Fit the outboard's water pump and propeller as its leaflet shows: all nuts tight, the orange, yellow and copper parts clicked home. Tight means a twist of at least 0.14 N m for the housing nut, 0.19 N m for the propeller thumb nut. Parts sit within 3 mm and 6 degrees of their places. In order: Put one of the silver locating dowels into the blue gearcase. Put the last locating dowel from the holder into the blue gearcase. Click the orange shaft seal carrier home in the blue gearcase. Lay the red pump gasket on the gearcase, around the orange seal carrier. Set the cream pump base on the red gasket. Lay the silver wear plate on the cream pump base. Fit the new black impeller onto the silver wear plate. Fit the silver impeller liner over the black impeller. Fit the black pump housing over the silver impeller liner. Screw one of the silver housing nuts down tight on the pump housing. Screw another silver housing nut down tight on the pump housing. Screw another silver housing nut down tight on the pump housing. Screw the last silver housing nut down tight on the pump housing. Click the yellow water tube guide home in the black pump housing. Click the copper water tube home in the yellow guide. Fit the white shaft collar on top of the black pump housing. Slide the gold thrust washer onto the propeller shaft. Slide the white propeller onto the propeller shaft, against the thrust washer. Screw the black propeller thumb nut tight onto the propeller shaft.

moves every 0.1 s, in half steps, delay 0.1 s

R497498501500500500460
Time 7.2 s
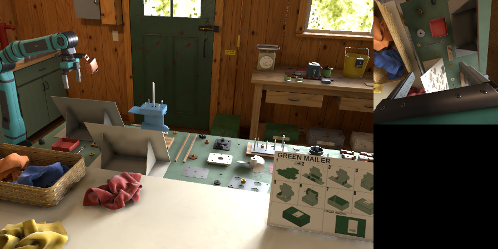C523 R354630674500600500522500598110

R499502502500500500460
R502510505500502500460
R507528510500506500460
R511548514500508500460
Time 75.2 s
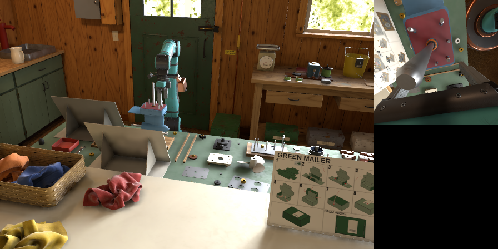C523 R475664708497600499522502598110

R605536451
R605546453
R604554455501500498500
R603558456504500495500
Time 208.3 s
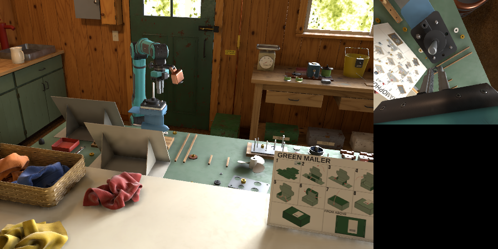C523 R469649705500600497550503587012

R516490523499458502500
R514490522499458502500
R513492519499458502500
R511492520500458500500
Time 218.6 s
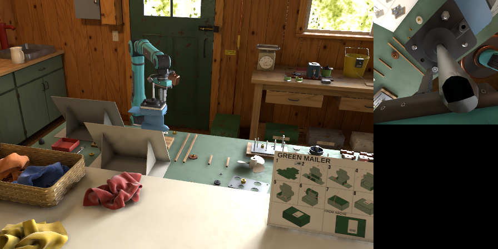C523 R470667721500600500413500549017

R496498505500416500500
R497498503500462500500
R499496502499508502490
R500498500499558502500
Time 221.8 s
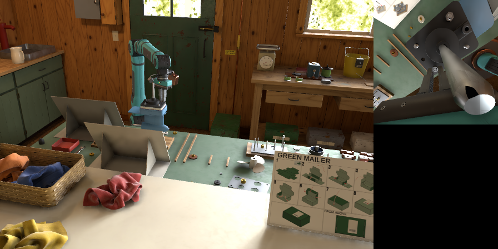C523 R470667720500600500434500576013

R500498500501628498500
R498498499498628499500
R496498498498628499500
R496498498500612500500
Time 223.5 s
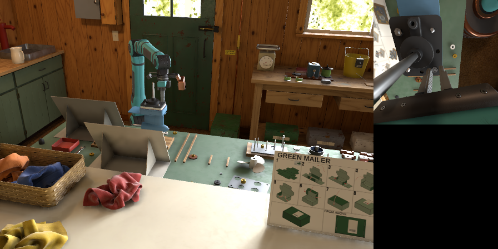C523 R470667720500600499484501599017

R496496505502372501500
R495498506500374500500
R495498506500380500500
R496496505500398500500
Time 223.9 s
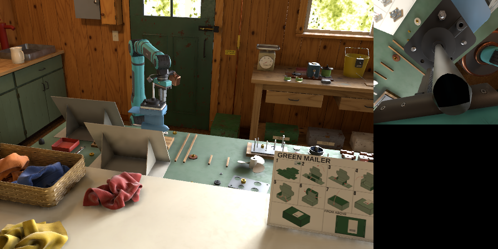C523 R470667721500600500416500555017

R497496503500422500500
R497498501500468500500
R498498504500514500490
R499498502499562502500
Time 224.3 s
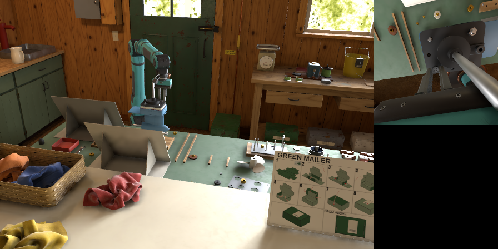C523 R470667721501600500401501517015

R502498501500596500500
R502498501500618500500
R503498499500626500500
R501498498500628500500
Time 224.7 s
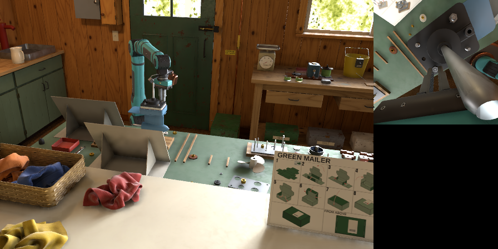C523 R470667720500600500430500571012

R501498498501626498500
R498498499498626499500
R498498499498626499500
R496498498500608500500
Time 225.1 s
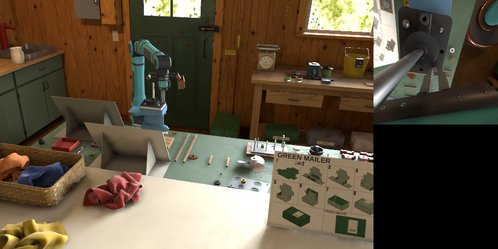C523 R471667719500600500506500600012

R497498501500584500500
R497498503500538500500
R498498505500492500510
R499498506500440500505
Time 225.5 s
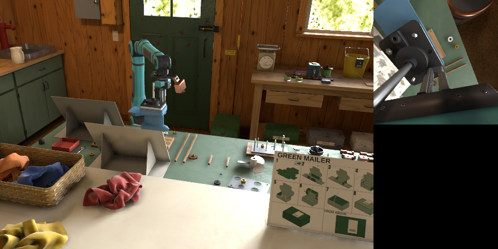C523 R470667719500600500549500587012

R499498508500402500500
R499498506500380500500
R498496505500372500500
R498496505500372500500
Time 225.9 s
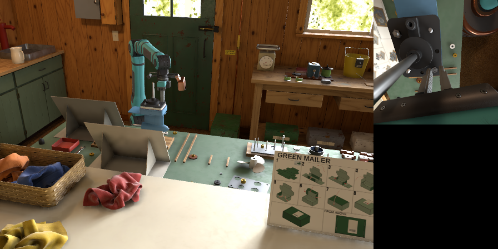C523 R470667720500600500488500599017

R497496507500372500500
R495498506500374500500
R495498506500378500500
R494498504500394500500
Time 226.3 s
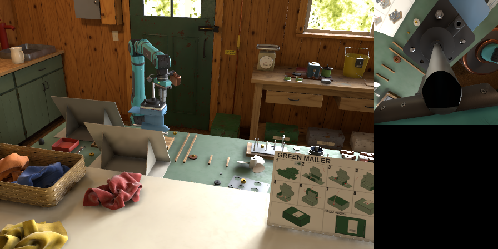C523 R470667721500600499419500558017

R497498503500416500500
R497496501500458500500
R499496502500504500490
R499496502500554500500
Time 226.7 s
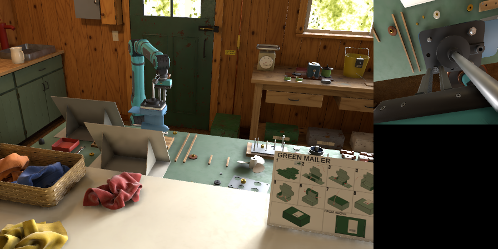C523 R470667721501600500401501516017

R501498503500590500500
R502498501500614500500
R502498501500624500500
R503498499500628500500
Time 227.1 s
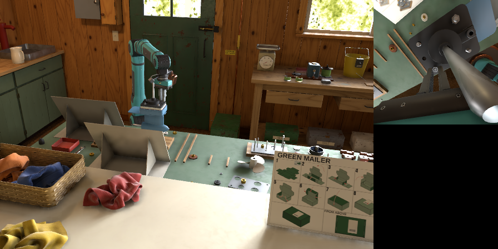C523 R470667720500600500427500568013

R501498498500628500500
R498498499500628500500
R498498499498626499500
R498498499498612499500
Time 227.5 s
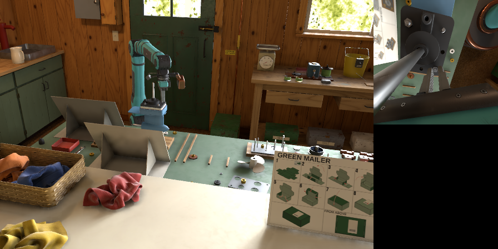C523 R470667720499600500502500600013

R497498501498590499500
hold
R498498504500502500510
R500498504500450500505
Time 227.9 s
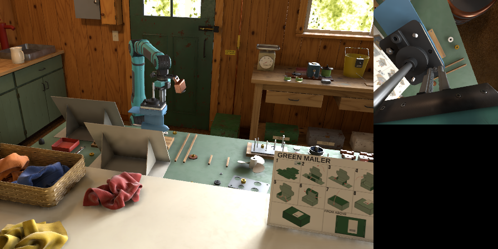C523 R470667719499600500549501587012

R501498507500408500500
R499498508500382500500
R497498507500374500500
R498498505500372500500
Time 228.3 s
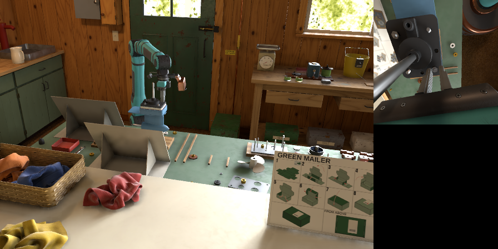C523 R470667720500600499492501600017

R498496505502372501500
R496496505502374501500
R495496506500376500500
R495498506500390500500
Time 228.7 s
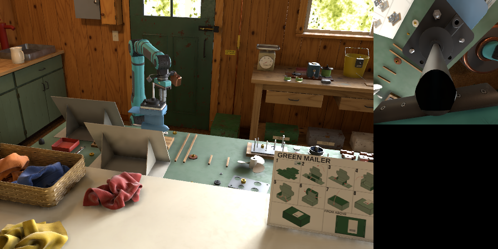C523 R470667720500600500421500561017

R496498505500410500500
R497498501500448500500
R497498501500494500500
R499496502500544500490
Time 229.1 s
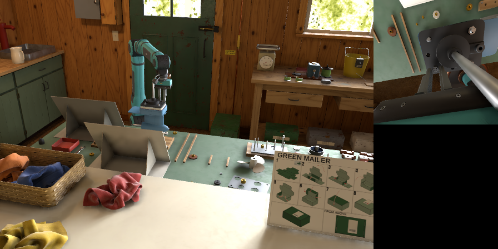C523 R470667721501600500401501515017

R501496503500586500500
R502498501500612500500
R503498499500622500500
R501498498500626500500
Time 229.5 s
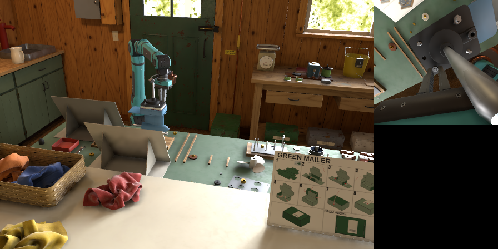C523 R470667720500600500424500565013

R501498498500628500500
R499498497500628500500
R498498499498628499500
R498498499498616499500
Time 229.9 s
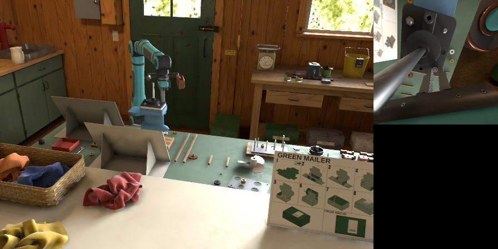C523 R471667720499600500498500600013

R497498501498594499500
R497498503500564500500
R497498503500534500500
hold
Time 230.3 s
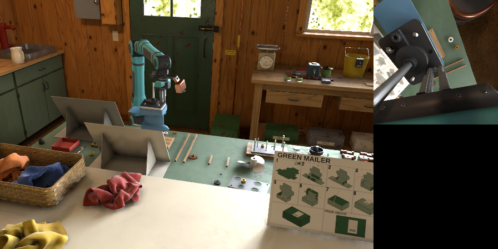C523 R470667719500600500551500586013

hold
hold
R498496505500482500500
R498496505500462500510
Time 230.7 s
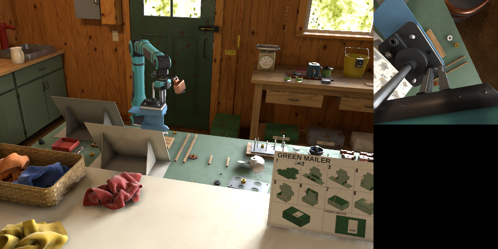C523 R470667719500600500553500585013

R499496506500426500504
R499498508500396500500
R499498506500376500500
R499498506500372500500
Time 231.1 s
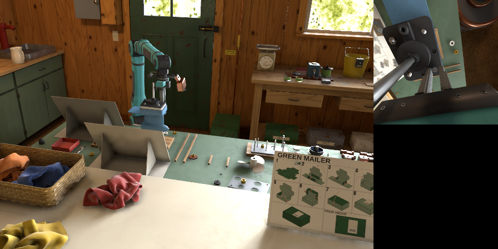C523 R470667720500600500505500600017

R498498505500372500500
R497498507499374502500
R495496506499374502500
R495496506500380500500
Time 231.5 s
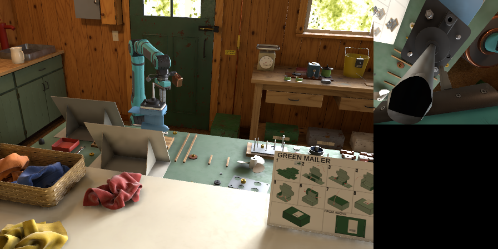C523 R470667720500600499429501571017

R494498504502398501500
R495498502502422501500
R497498501499468502500
R499496502500512500490
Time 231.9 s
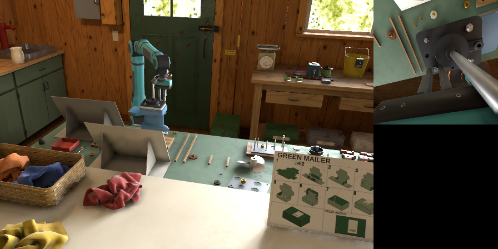C523 R469667721500600500401500516017

R501496503500562500500
R502498501500596500500
R502498501500618500500
R503498499500626500500
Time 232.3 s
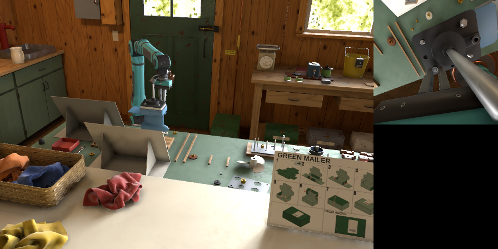C523 R470667721500600500417500555014

R501498498500628500500
R501498498498628499500
R498498499498626499500
R498498499498626499500
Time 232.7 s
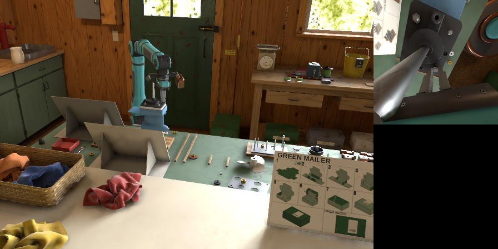C523 R470667720500600500485500599014

R498498499500608500500
R497498501500584500500
R497498503500538500500
R498498504500492500510
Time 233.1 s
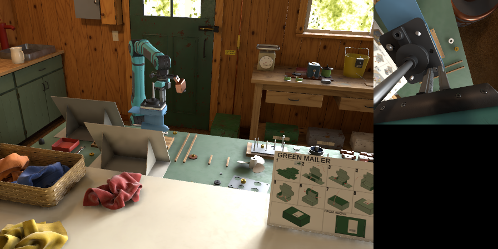C523 R470668719500600500548500588014

R499498506500440500503
R499496506500402500500
R499496506500380500500
R498498505500372500500
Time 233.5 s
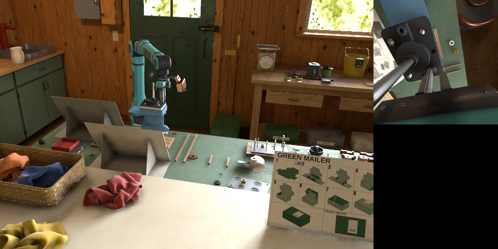C523 R470667720500600500509500600017

R497498507500372500500
R497498507500372500500
R495496506500374500500
R496498505500378500500
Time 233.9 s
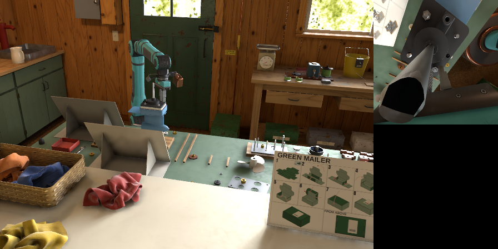C523 R470668720500600500432500573017

R494498504500394500500
R497498503500416500500
R497496503500458500500
R499496502500504500490
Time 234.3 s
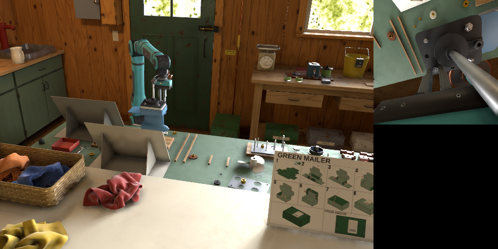C523 R470668721500600500402500517017

R499496502500554500500
R502498501500590500500
R502498501500614500500
R503498499500624500500
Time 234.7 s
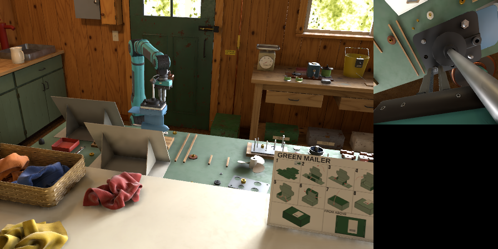C523 R470668721500600500415500552013

R501498498500628500500
R501498498500628500500
R499498497498628499500
R498498499498626499500
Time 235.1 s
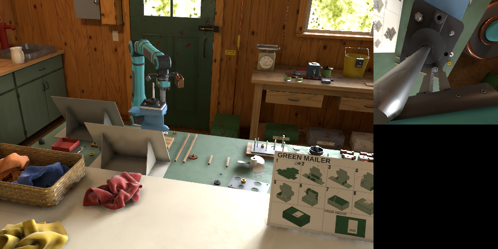C523 R470668720500600500481500598013

R498498499498612499500
R497498501500590500500
hold
R498498504500502500510
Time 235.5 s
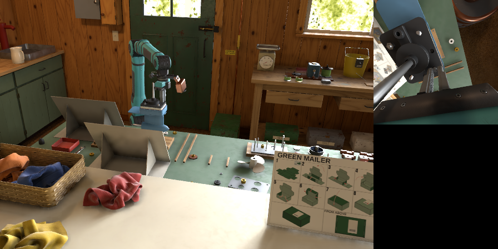C523 R470668719500600500547500588012

R499498506500450500505
R499498506500408500500
R499498506500382500500
R498498505500374500500
